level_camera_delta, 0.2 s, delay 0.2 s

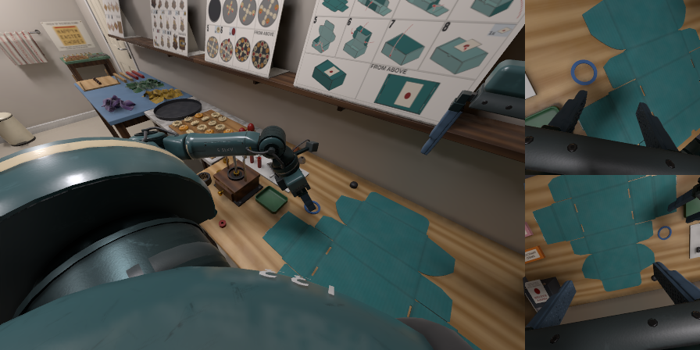R 321 169 200, 0 100 0, -72 0 69, 110. L 128 410 324, 50 86 -11, 15 -21 -97, 70. Base. Head 44 44. Camera 533, 0 70 71, 100 0 0

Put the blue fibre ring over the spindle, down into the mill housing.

R500500500 L526496513517490503500
